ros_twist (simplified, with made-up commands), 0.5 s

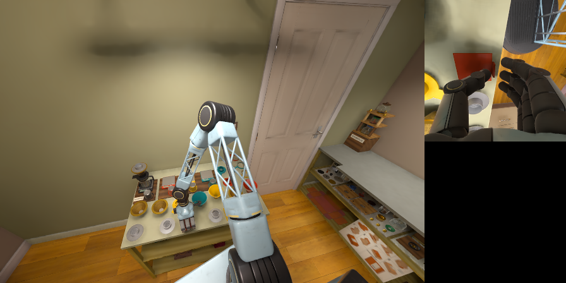R 472 100 60, -21 3 -98, -96 17 21, 18, tips 0 -22 176, 30 20 178, 0 20 178, -30 19 178. Base. Camera 18 163 1000, 73 -38 -58, -46 -89 0

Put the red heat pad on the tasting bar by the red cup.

twist: {linear: {x: -0.005, y: 0.014, z: -0.047}, angular: {x: 0.00, y: 0.00, z: 0.00}}
gripper: {position: 0.019}
thumb: {thumb_x: 0.000, thumb_y: 0.000, thumb_z: 0.000}
index: {index_x: 0.000, index_y: 0.000, index_z: 0.000}
middle: {middle_x: 0.000, middle_y: 0.000, middle_z: 0.000}
ring: {ring_x: 0.000, ring_y: 0.000, ring_z: 0.000}
cmd_vel: {linear: {x: 0.000, y: 0.000}, angular: {z: 0.000}}
